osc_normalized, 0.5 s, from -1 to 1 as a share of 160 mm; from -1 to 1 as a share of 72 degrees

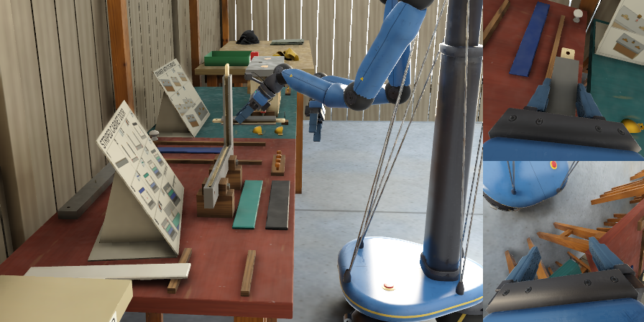R 341 -221 0, 8 56 -83, 19 81 56, 94. L 618 -87 96, 70 1 -71, 3 -100 1, 49. Base. Camera 403 1893 555, 10 -95 -30, -99 -10 -1

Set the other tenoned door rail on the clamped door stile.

[0.000, 0.000, 0.000, 0.000, 0.000, 0.000, -1.00, 0.228, 0.560, 0.184, -0.142, 0.052, 0.287, 0.16, 0.000, 0.000, 0.000]
